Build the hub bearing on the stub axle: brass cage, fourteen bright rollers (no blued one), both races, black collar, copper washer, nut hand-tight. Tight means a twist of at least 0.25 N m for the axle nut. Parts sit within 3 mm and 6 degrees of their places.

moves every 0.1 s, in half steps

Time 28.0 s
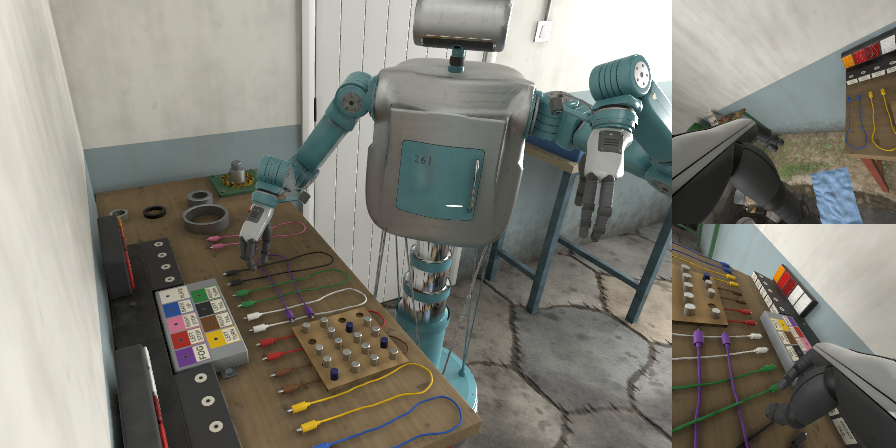C529 R462665495504600497452499412012t515527625i515566625m506543574e478644586 L605591428500600500530500595096t515512623i521394624m504394625e668587467

R581508425497476497500
R580506423497474497500
R579506425499474498500
R579508425499474498500
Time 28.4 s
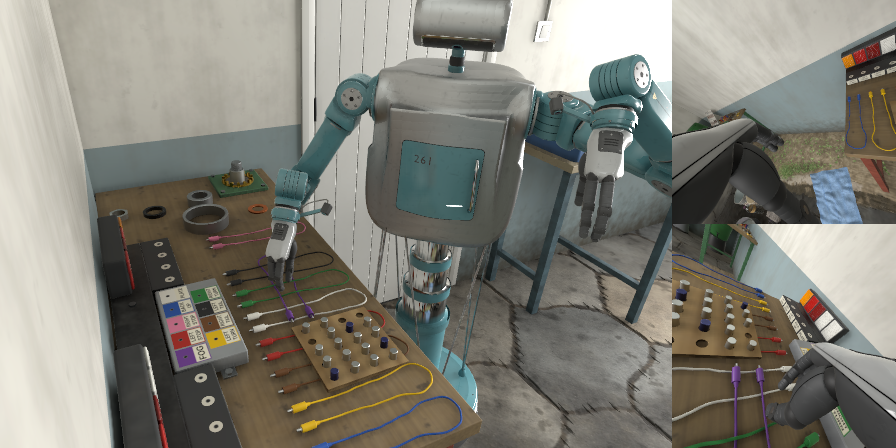C529 R479666479506600497469499405012t515527625i515566625m506543574e479647572 L605591428500600500530500595096t515512623i521394624m504394625e668587467

R579508425496474499500
R579508426496476499500
R570508435497478497500
R557508445499482498500
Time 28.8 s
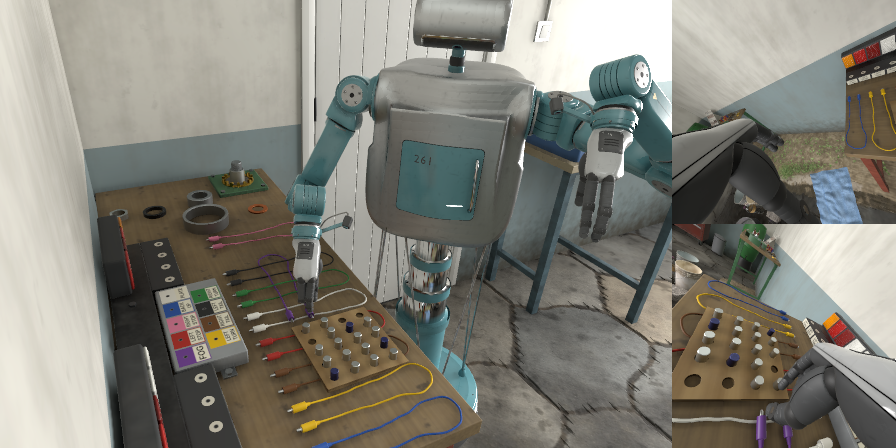C529 R495668464508600496486498401012t515527625i515566625m506543574e484648557 L605591427500600500530500595096t515512623i521394624m504394625e668587467

R537510465498488499500
R519508483498494499500
R508506494
hold
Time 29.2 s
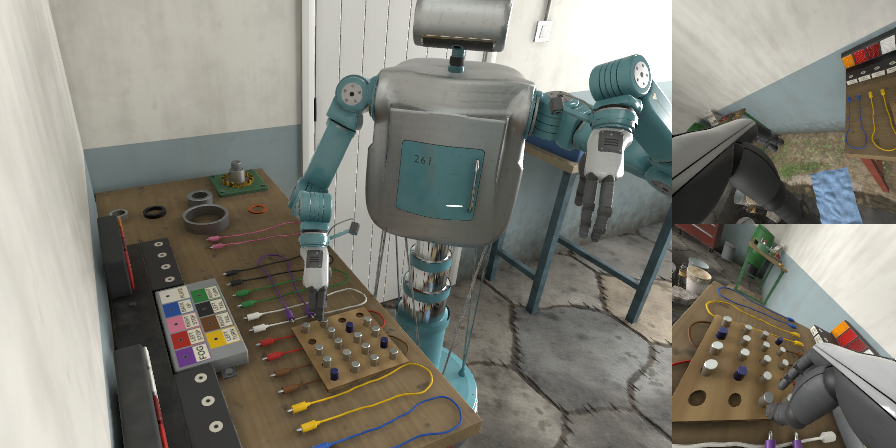C529 R499670460508600496490497401012t515527625i515566625m506543574e486648552 L605591428500600500530500595096t515512623i521394624m504394625e668587467

hold
hold
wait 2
R502508499
R507518498
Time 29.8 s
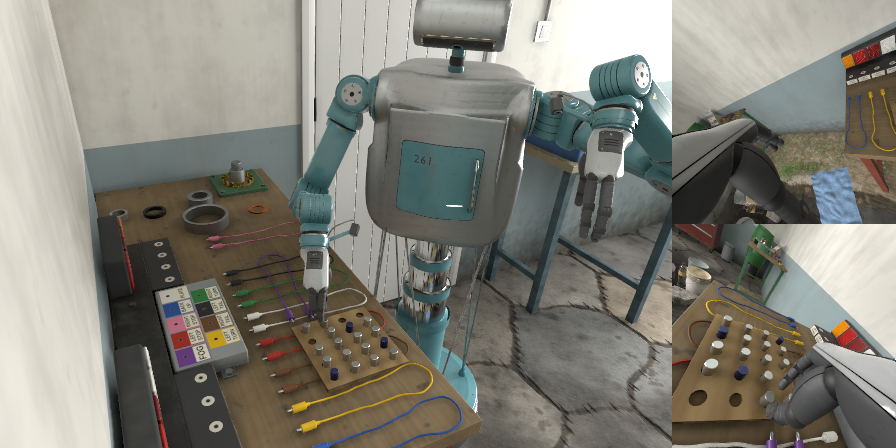C529 R499670460508600496490497401012t515527625i515566625m506543574e486649553 L605591428500600500530500595096t515512623i521394624m504394625e668587467

R507524496
R505524497
R502516499
hold
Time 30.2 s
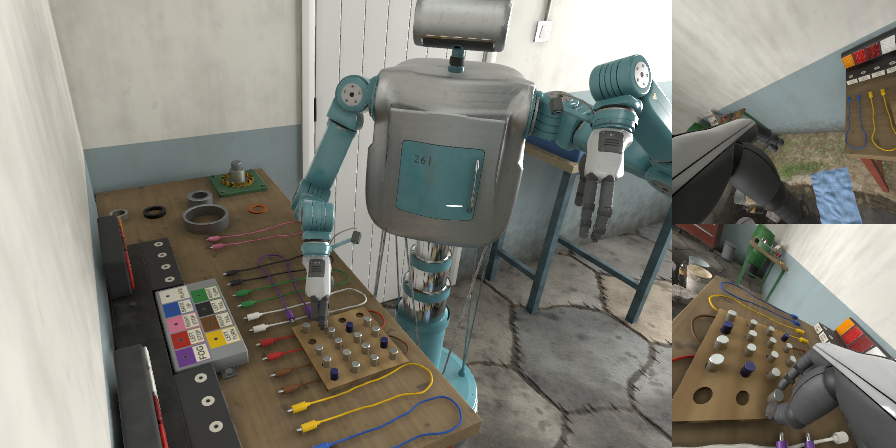C529 R500675459508600496490497401012t515527625i515566625m506543574e488649553 L605591428500600500530500595096t515512623i521394624m504394625e668587467

hold
Rt500503500i500499501
Rt500505500i500497501
Rt500505500i500496500
Rt500503499i500496499
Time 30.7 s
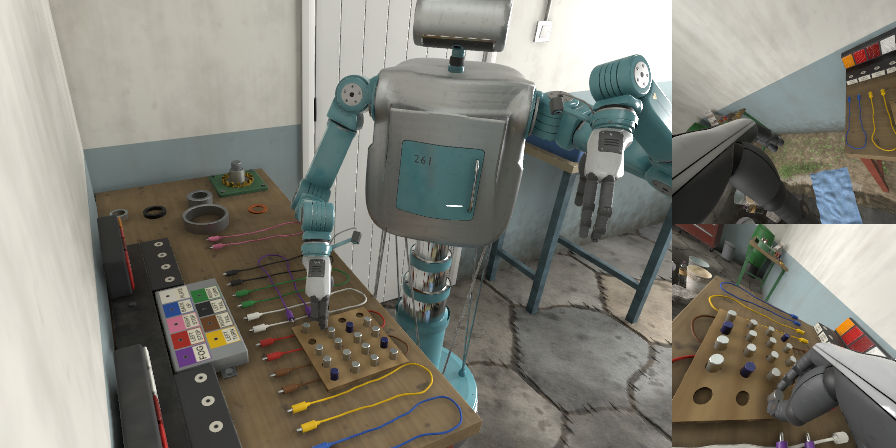C529 R500675459508600496490497401007t515531625i515564626m506543574e488649553 L605591428500600500530500595096t515512623i521394624m504394625e668587467

R500498500t501507498i501492498m500500499
R500490500t500504500i501495500m500500501
R495478505t500499500i500501500
R478474519500506500500t500503499i500496499m500500499
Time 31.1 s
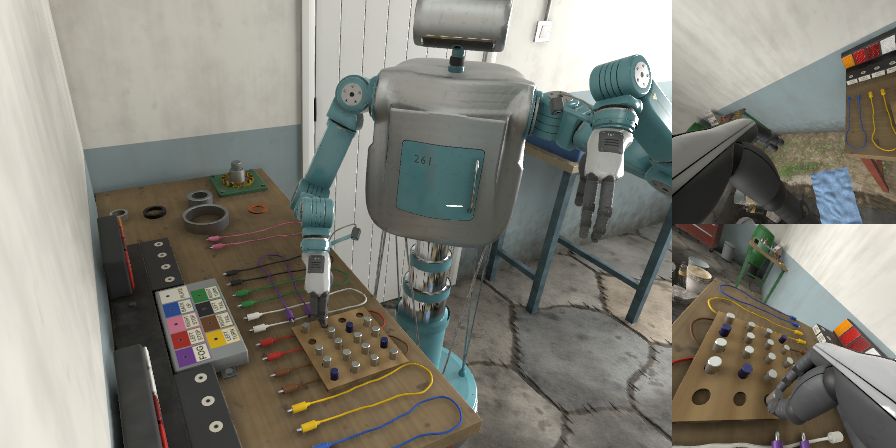C529 R499672460508600496489497401005t515533624i516562626m506543574e487649553 L605591427500600500530500595096t515512623i521394624m504394625e668587467

R459476536500512500500t501509497i501490497m500500497
R439480556500518500500t501512496i502488496
R425480568500522500500m500500497
R418480577500524500500t501513496i502488496m500500497
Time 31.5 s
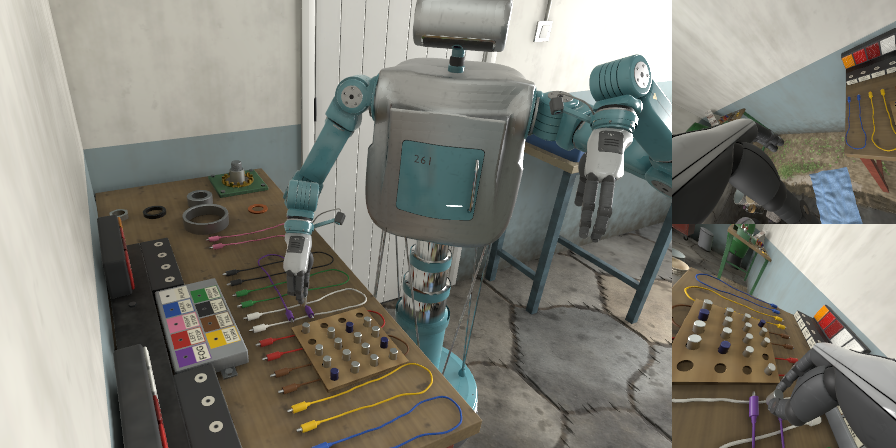C529 R485667472508600494475496403002t515534624i516560625m507544571e482648563 L605591428500600500530500595096t515512623i521394624m504394625e668587467

R420482579502524501500m500500497
R423484582502524501500m500500497
R425484583500524500500
R426482585500526500500m500500497e497486576
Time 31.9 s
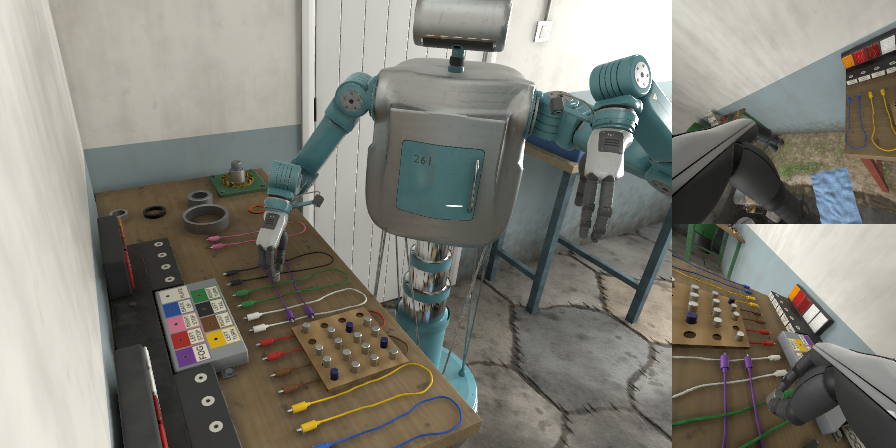C529 R469664490507600493458496409002t515534624i516560625m507544568e478645580 L605591427500600500530500595096t515512623i521394624m504394625e668587467

R428482588502526501500e504484574
R430484588502526501500m500500497e509482571
R432482589502526501500
R435482592502526501500
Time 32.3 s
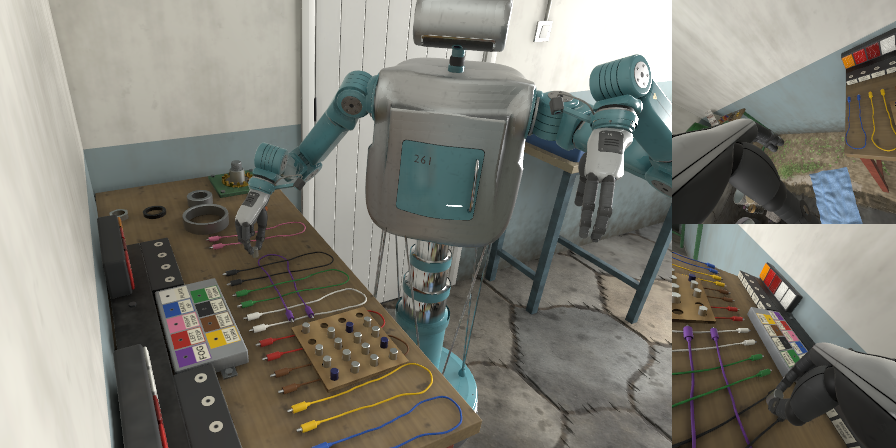C529 R454660509505600492442497419002t515534624i516560625m507544565e480642596 L605591428500600500530500595096t515512623i521394624m504394625e668587467

R437482592500526500500m500501498
R440482595500526500500
R442482596502526501500
R445482599502526501500
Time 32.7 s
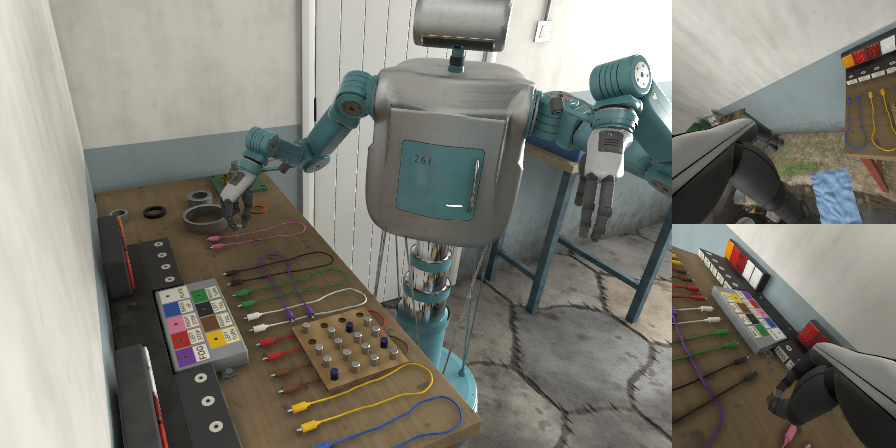C529 R443656527504600491429497429003t515534624i516560625m507545563e486638609 L605591428500600500530500595096t515512623i521394624m504394625e668587467

R447482599502526501500
R451482601502526501500
R453484601500528500500
R454484604500528500500
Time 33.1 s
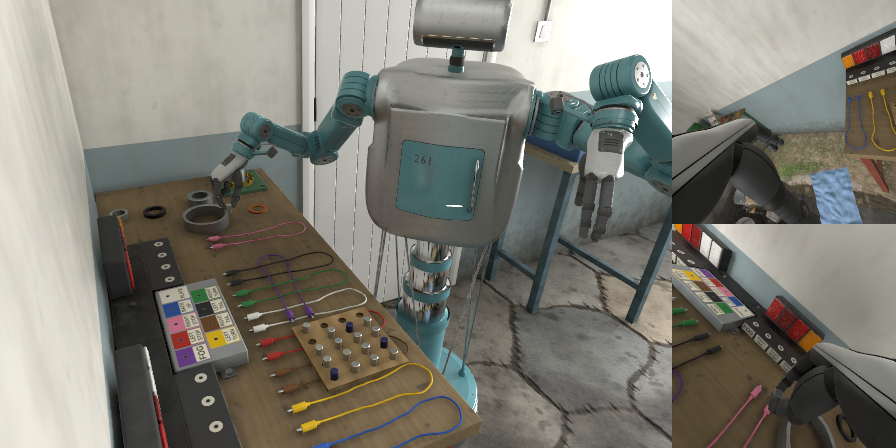C529 R431652551503600490415497447003t515534624i516560625m507545563e494635617 L605591428500600500530500595096t515512623i521394624m504394625e668587467

R458484605502526501500
R462484606502526501500
R464484606502526501500
R468484607502526501500
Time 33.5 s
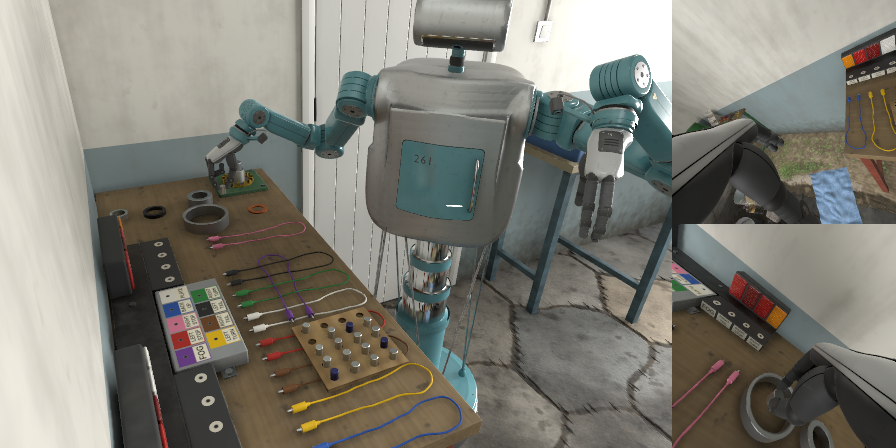C529 R423648574501600491407497464003t515534624i516560625m507545563e500632623 L605591428500600500530500595096t515512623i521394624m504394625e668587467

R470486608500526500500
R473486611500526500500
R475488611502526501500
R479490611502526501500
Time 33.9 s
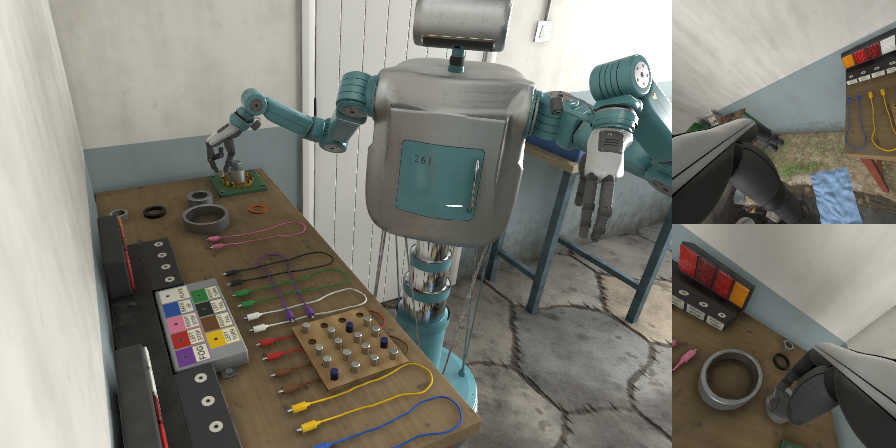C529 R418646598499600491402497482003t515534624i516560625m507545563e504629627 L605591428500600500530500595096t515512623i521394624m504394625e668587467

R481490611502526501500
R485492612502526501500
R487494613499526502500
R489500613499526502500
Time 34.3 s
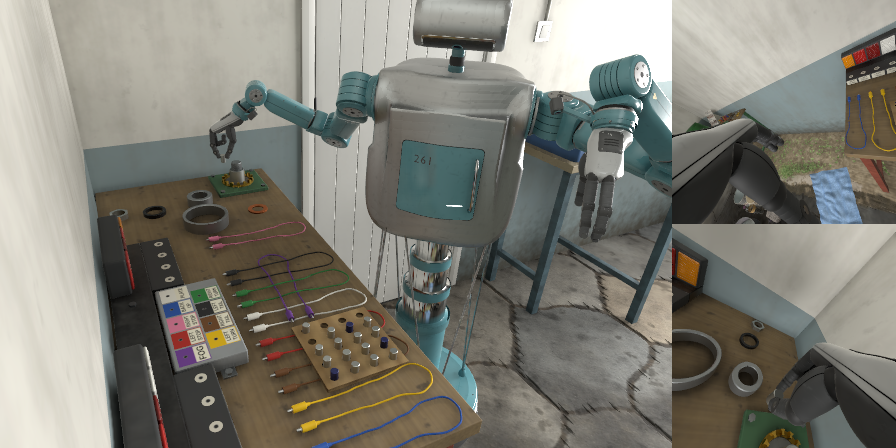C529 R415644619497600491400497499003t515534624i516560625m507545563e506625630 L605591428500600500530500595096t515512623i521394624m504394625e668587467

R492506612502526501500
R496516611502526501500
R498526610502524501500
R500548598502520501500
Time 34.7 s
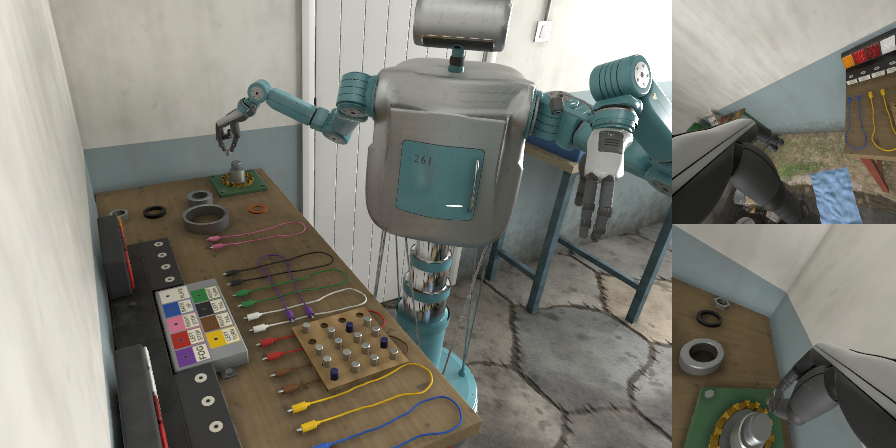C529 R414647643495600492402497517003t515534624i516560625m507545563e507623632 L605591427500600500530500595096t515512623i521394624m504394625e668587467

R500566583502518501500
R501578554500512500500
R500576529500506500500
R499556510502504501500
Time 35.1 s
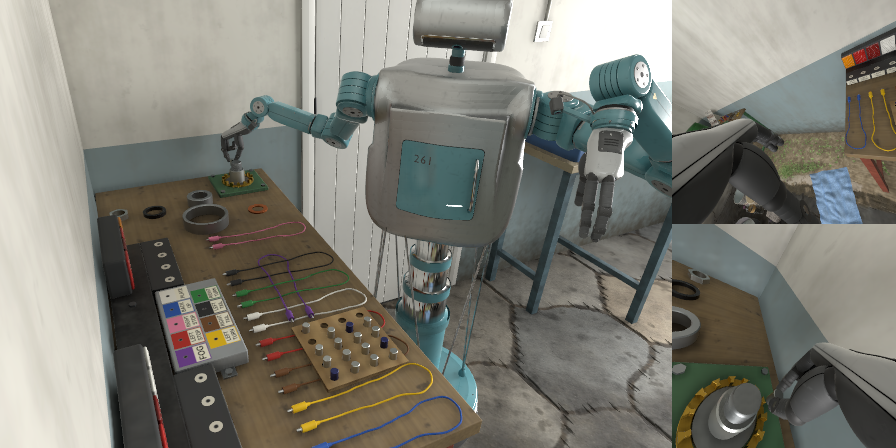C529 R414664656495600492404497527003t515534624i516560625m507545563e507626630 L605591428500600500530500595096t515512623i521394624m504394625e668587467

R499530502
R500512500
hold
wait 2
Rt502512496
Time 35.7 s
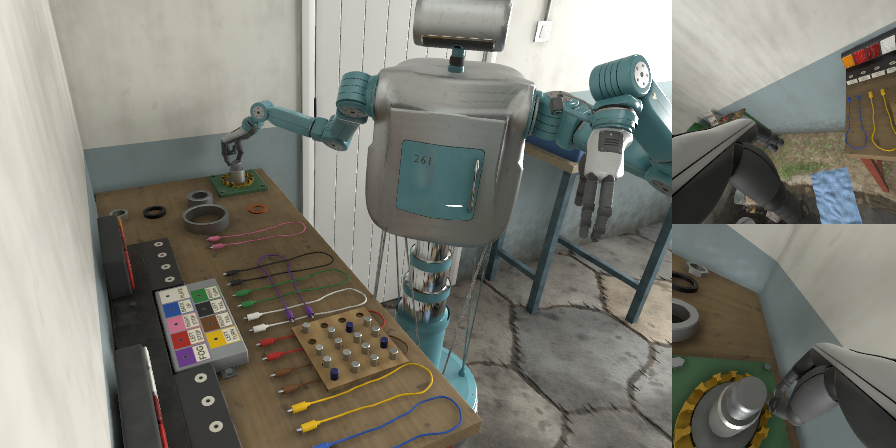C529 R414666656494600493404497527003t515534624i516560625m507545563e507627629 L605591428500600500530500595096t515512623i521394624m504394625e668587467

hold
hold
R500510500
R502518501
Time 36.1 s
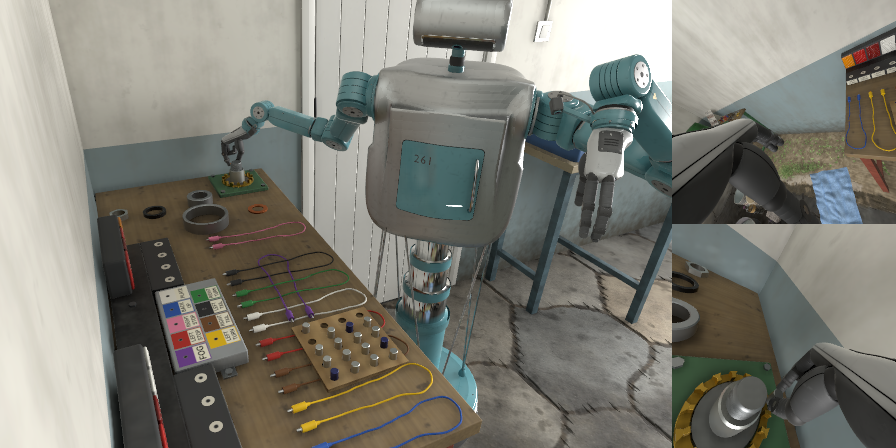C529 R414667656494600493404497527003t516534624i516560625m507545563e507627628 L605591428500600500530500595096t515512623i521394624m504394625e668587467

R502516501
R501510498
R501506496
R504506495
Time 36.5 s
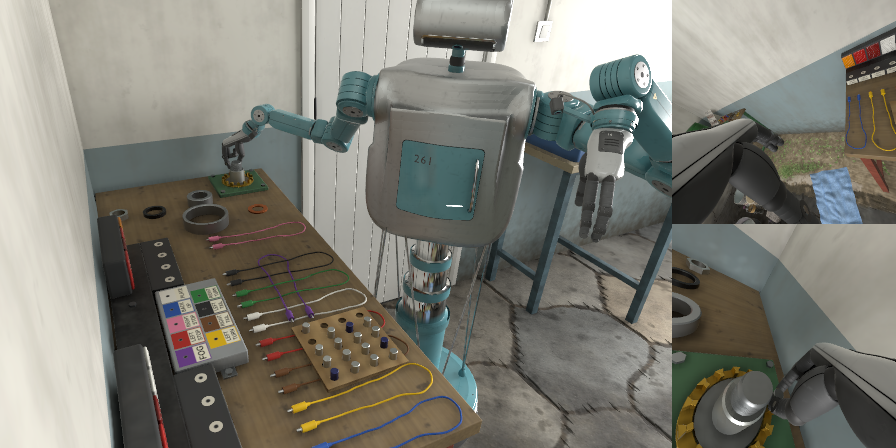C529 R414669656494600493404496527003t516535624i516560625m507545563e507628628 L605591427500600500530500595096t515512623i521394624m504394625e668587467

hold
R501506498
R498504499
R498504501
